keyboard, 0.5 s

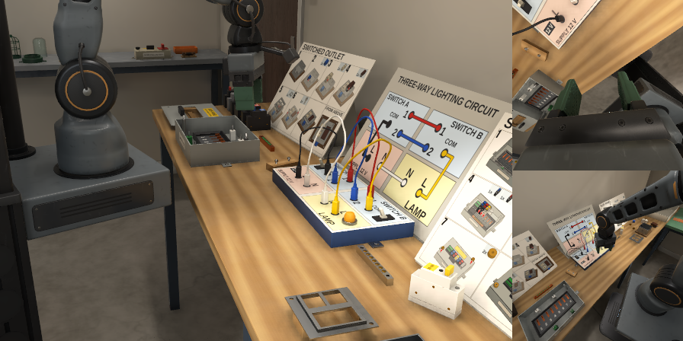R -12 262 1135, 7 100 -2, -24 0 -97, 60. Base. Camera 492, 0 35 94, 100 -1 0

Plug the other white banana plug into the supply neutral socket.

> a3 r4 s1 j1
